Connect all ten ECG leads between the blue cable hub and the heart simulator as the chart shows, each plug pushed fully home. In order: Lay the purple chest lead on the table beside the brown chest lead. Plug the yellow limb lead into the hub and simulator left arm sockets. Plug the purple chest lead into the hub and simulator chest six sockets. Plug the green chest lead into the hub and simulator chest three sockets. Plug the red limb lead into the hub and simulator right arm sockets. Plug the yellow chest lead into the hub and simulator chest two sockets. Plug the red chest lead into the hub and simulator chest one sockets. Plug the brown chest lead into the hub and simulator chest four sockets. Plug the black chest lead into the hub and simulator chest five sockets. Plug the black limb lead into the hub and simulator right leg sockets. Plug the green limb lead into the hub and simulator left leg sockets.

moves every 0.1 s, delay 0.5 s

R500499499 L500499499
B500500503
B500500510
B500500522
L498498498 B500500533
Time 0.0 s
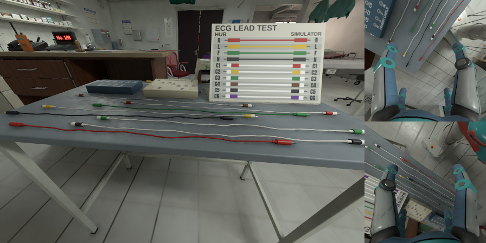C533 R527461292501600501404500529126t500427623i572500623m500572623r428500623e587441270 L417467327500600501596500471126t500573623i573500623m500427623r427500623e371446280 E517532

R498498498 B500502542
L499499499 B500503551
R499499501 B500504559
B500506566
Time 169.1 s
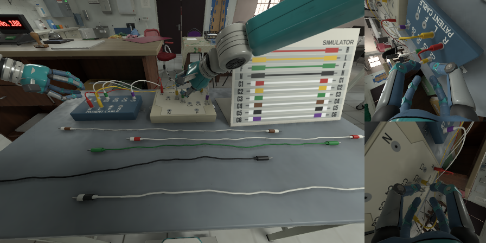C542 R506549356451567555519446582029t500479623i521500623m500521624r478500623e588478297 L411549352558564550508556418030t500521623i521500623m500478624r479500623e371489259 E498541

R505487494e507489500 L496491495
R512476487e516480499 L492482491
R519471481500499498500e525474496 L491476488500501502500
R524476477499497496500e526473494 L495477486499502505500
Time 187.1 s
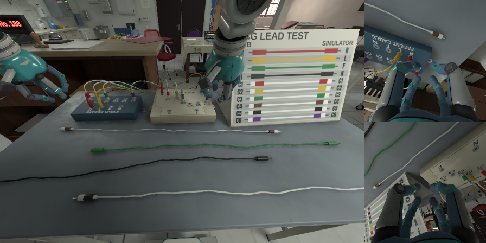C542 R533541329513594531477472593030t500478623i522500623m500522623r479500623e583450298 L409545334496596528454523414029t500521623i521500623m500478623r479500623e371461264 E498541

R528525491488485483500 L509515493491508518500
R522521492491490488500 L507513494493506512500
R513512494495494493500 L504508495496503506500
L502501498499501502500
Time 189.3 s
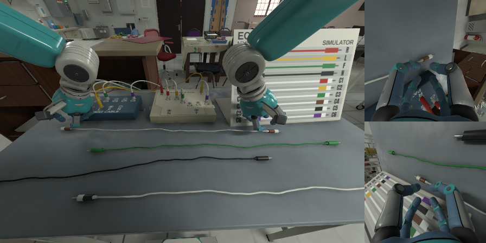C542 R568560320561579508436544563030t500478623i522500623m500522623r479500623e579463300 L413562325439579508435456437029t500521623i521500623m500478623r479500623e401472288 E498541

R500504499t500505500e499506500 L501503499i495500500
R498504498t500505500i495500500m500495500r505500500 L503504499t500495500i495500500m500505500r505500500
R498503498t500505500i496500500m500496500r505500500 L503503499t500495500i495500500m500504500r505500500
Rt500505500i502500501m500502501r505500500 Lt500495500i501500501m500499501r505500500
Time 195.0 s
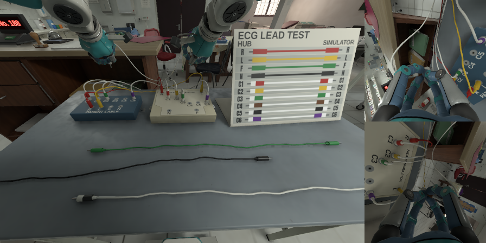C542 R513530364474567569543444571002t500497621i513500621m500512621r495500622e585461299 L439530367478566571581553476000t500501620i512500622m500487622r494500622e397469286 E498541

R500522498 L500518499
R500509499 L500508499
hold
hold
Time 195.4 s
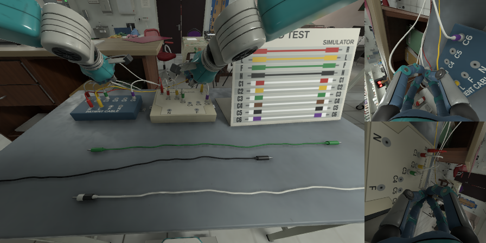C542 R513541350473564572547444568002t500496621i513500622m500512621r495500622e590472298 L439542358477564573584551481000t500501620i512500622m500487622r494500623e395477284 E498541

hold
hold
R500498499
Re498496501
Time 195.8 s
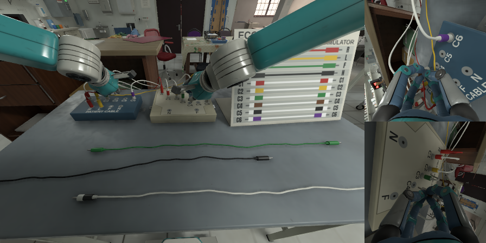C542 R513551349473564572547444568002t500496621i513500622m500512622r495500622e589481297 L439551357477565573584552481000t500501620i512500622m500487622r494500623e396483284 E498541

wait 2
R500498499
hold
L499501499501500500500
L497504499
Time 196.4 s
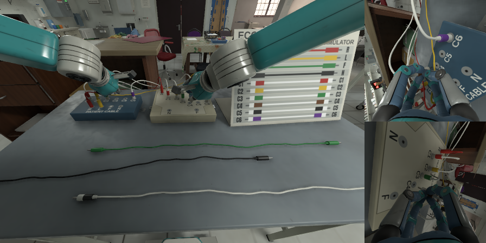C542 R513552349473564572547444568002t500496621i513500622m500512622r495500622e588480297 L439551357477565573584552481000t500501620i512500622m500487622r494500623e396483284 E498541

L497506499501500500500
L498506500e499512496
L500504499
L501503498
L503500498
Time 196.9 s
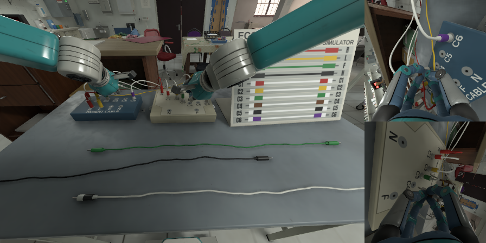C542 R513551349473564572547444568002t500496621i513500622m500512622r495500622e588480297 L439552357477564573584552481000t500501620i512500622m500487622r494500623e396484284 E498541

L505499496
L506498495
L507498494
L505498496
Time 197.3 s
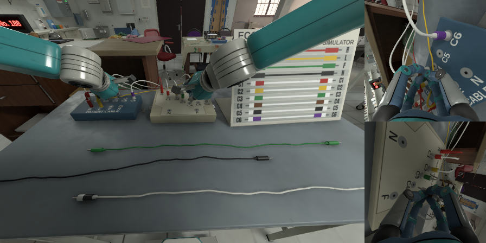C542 R513551349473564572547444568002t500496621i513500622m500512622r495500622e588480297 L438555357477564574584552481000t500501620i512500622m500487622r494500623e396488282 E498541

L503497498
L498495500
L494491502
L492491504
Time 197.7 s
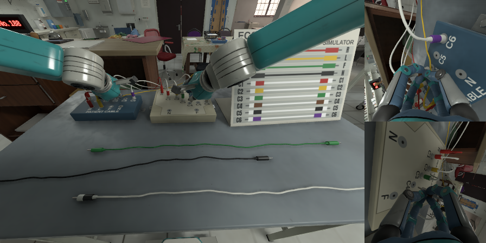C542 R513551349473564572547444568002t500496621i513500622m500512622r495500622e588480297 L440555356477564574584552481000t500501620i512500622m500487622r494500623e397488282 E498541

L494493504
L496495502
hold
hold
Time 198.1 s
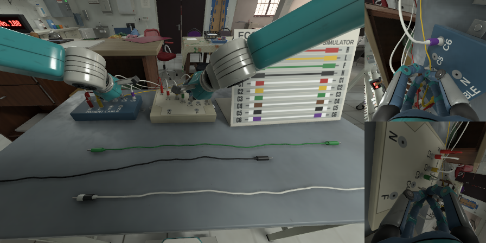C542 R513551349473564572547444568002t500496621i513500622m500512622r495500622e588480297 L441554356477564574584552481000t500501620i512500622m500487622r494500623e397488283 E498541

hold
L501493500
L502488501
L504486502
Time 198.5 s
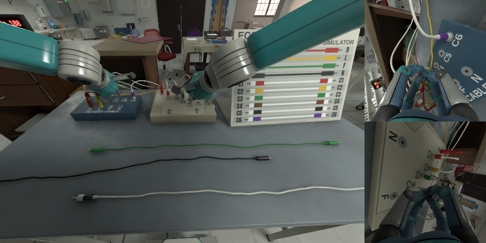C542 R513551349473564572547444568002t500496621i513500622m500512622r495500622e588480297 L438552357477564574584552481000t500501620i512500622m500487622r494500623e395487282 E498541

L506488501
L508494497
L509501493e506501503
L508508491
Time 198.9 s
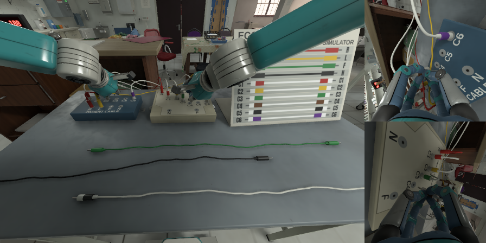C542 R513551349473564572547444568002t500496621i513500622m500512622r495500622e588480297 L438551357477564574584552481000t500501620i512500622m500487622r494500623e395486282 E498541

R500499499 L505512491
L502514493
L499511496
L499506498
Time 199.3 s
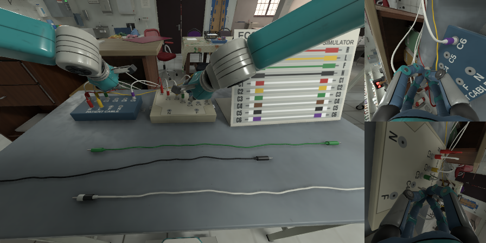C542 R513551349473564572547444568002t500496621i513500622m500512622r495500622e588480297 L440547358477564574584552481000t500501620i512500622m500487622r494500623e396484283 E498541

hold
hold
hold
R499504497501500499500 L493499503
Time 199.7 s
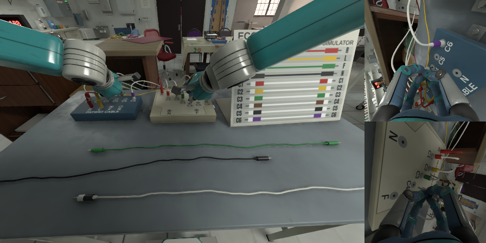C542 R513552349473564572547444568002t500496621i513500622m500512622r495500622e588480297 L443552355477564574584552481000t500501620i512500622m500487622r494500623e397488283 E498541

R498510495501500498500 L488500506500500499500
R498509497 L489501505
R500504501 L493501503
R502502502 L496501502
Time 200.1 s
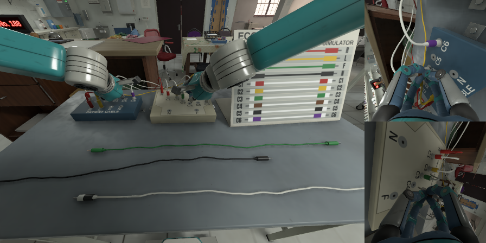C542 R513552349473564572547444568002t500496621i513500622m500512622r495500622e588480297 L442554354477564574584552481000t500501620i512500622m500487622r494500623e398489283 E498541

R502502503 L497502501e501499501
R501502502 L498502500
R500502500 L499504499t500481485i470500476m500531475r532500471
R500502499 L499506499t500479482i467500472m500534471r535500467
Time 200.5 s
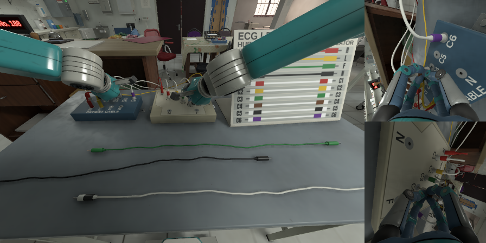C542 R512555348474564572546443568002t500496621i513500622m500512622r495500622e587483297 L439555357478564574584551481000t500501620i512500622m500487622r494500623e396489282 E498541

R500503498 L499507498t500477479i465500467m500537467r537500462
Rt500521484i470500477m500471477r531500472 L498504499m500537466
R500501499t500523481i467500473m500468473r534500467
Rt500525478i465500468m500465468r536500462
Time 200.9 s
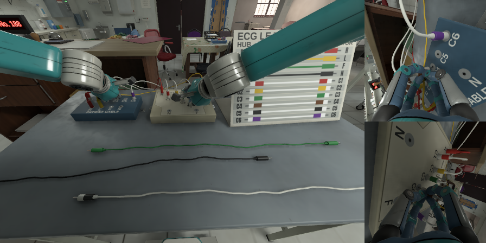C542 R513557350474564572546443568002t500496621i513500622m500512622r495500622e586484297 L438556358478563574584551481000t500501620i512500622m500487622r494500623e396489282 E498541

hold
R500500499 L498501499
R500503499 L498504499
R500507499 L498508499
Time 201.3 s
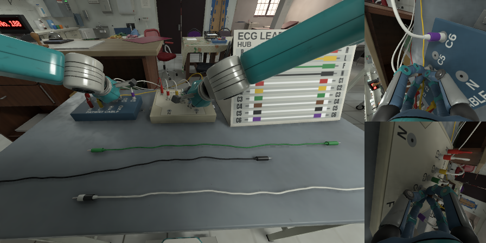C542 R513558349474564572546443568002t500497621i513500622m500512622r495500622e586485296 L438558357478564574584551481000t500500620i512500622m500487622r494500622e396490282 E498541

R501509499 L498510498
R501511499 L498512499e502511497
R500509499 L498511499e501512496
R501508499 L498510499e500511496
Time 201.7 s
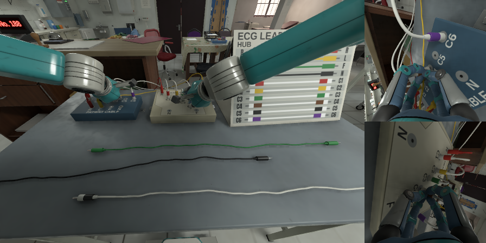C542 R513558349474564572546442568002t500497620i513500621m500512622r495500622e586485296 L438558357478564574584551481000t500500620i512500622m500487622r494500622e396490282 E498541

Le500508497
hold
hold
R501504499t500521482i467500472m500468472r533500467 L498505499t500480483i467500471m500534470r534500467
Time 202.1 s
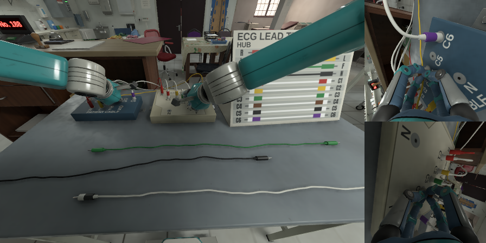C542 R512560350474563573546442567001t500498620i513500621m500512622r495500622e586488296 L438560358478563575584551482000t500500620i512500622m500487622r494500622e397492282 E498541

R501500499t500507493i480500487m500480487r518500485e498495502 L498501499t500494494i480500487m500521486r519500485
R501499499t500490501i499500499m500499499r495500498 L498499499t500512502i500500499m500502498r496500498
R501498499t500484503i506500502m500507502r486500501 L498498499t500519504i507500502m500494501r487500501
R501496499i507500502m500508502r487500502 L499497499i508500501m500493501
R500494499i506500501m500508501 L499495499t500510502i508500501m500492502
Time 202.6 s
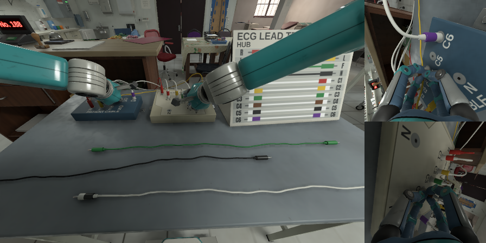C542 R512560350474563573546442567001t500498620i513500621m500512622r495500622e586488296 L438559358478562575584551482000t500500620i512500622m500487622r494500622e397494281 E498541

R501489495t500496501i505500501m500504501 L501490494i506500501
R503483490t500496500i503500500m500503500r496500500 L503483489t500503500i503500500m500497500r496500500
R506477483t500497500i501500500m500501500 L506477483i501500500
R507475480e513483501 L507476480e492487499
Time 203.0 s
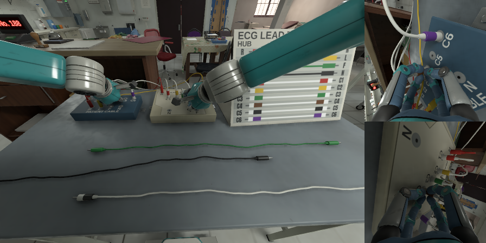C542 R513559349474564572546443568011t500489621i515500622m500514622r491500621e586486296 L438559357478564574584551481010t500509621i514500622m500486622r490500622e396493280 E498541

R505483486 L504483486
hold
hold
hold
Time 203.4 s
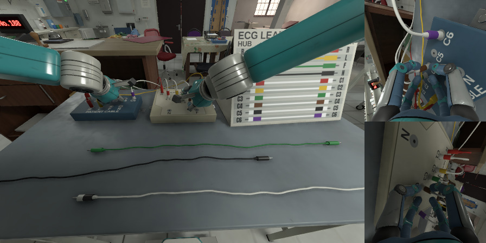C542 R514556347474564572546443568027t500481623i521500623m500521623r481500623e588483296 L438555355478564574584551481027t500519623i522500623m500479623r481500623e394491280 E498541

R503487492 L503491493
R507476484 L504483487
R514473478499498497500e517478498 L505477484498503502500
R522478475497496494500e520474496 L506478481495506504500
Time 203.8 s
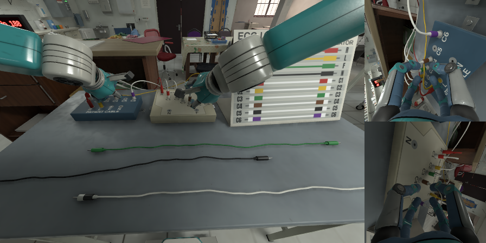C542 R516549341474564572546443568029t500479623i522500623m500521623r479500623e592479296 L440549349478564574584551481029t500521623i522500623m500478623r479500623e392488280 E498541

R531485474494494491500e524467494 L508482476491510507500
R539491473492491488500 L510487470487514510500e496479502
R544494472491488484500 L512491466484518513500e500477504
R547495472490487482500 L513492465483520514500
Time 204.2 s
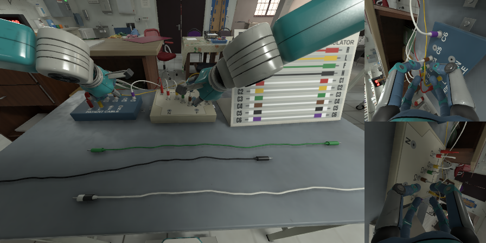C542 R517545338474564572546443568029t500479623i522500623m500521623r479500623e595476296 L441546347478564574584551481029t500521623i522500623m500478623r479500623e391487279 E498541

R549500471488486481500 L514498462481521515500
R550500472488486480500 L514499462480522516500
R551501473487485479500 L515501461478524517500
R552503474486484478500 L515502460478525518500e519488513
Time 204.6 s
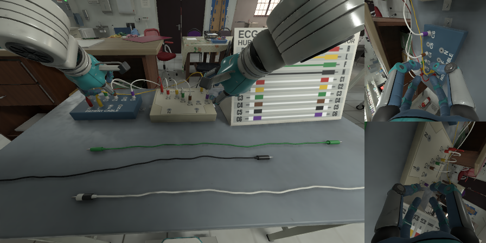C542 R529538327476573564532443576029t500479623i522500623m500521623r479500623e604462293 L444539337481571568574555463029t500521623i522500623m500478623r479500623e388479279 E498541

R552504476486484477500e511483486 L515504460478525518500e525489515
R552506478487484477500e515497486 L515506461477525518500
R552509478486483477500e517506488 L515508462477525518500
R550509478486483477500e517513490 L515508463477525517500
